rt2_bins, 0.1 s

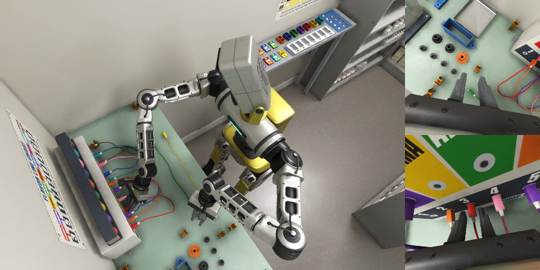R 608 -50 61, 65 20 -74, 0 -96 -26, 25. L 411 184 199, 41 19 -89, 42 -91 0, 25. Base. Camera 562 346 1277, -31 -37 -88, -83 56 5

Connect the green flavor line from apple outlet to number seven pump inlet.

0 124 126 132 128 128 128 198 127 126 126 128 128 132 197 128 128 128
